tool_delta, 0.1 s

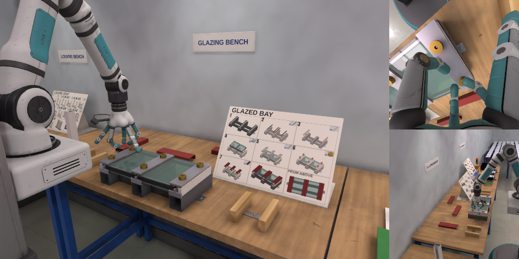R -300 388 1050, 0 100 -1, 49 1 87, 36, tips 0 -26 133, 111 -36 131, 16 21 133, -15 22 133, -111 -36 131. Base. Camera 512, -1 30 96, 100 2 0

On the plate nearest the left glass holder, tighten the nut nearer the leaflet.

R499523502500500453501t500500500i501499498m500500500r500500500l499500499 B500500500
